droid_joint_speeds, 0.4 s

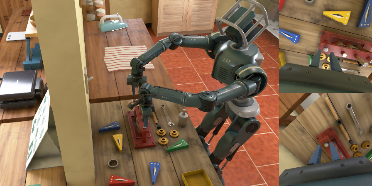R joints 103 -3 -126 40 -53 79 145, 608 -46 168, 0 0 -100, -93 37 0, 28. L joints 91 25 -90 55 90 -91 -150, 608 215 165, 0 1 -100, 0 -100 -1, 28. Torso joints 409. Base. Camera 876 1459 1269, -15 -80 -58, -98 18 1

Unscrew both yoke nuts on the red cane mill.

[-0.04, -0.08, -0.01, -0.15, 0.03, 0.04, 0.22, 0.75, 0.00, 0.00, 0.00, 0.00, 0.00, 0.00, 0.00, 0.74, 0.000, 0.000, 0.000, 0.000]
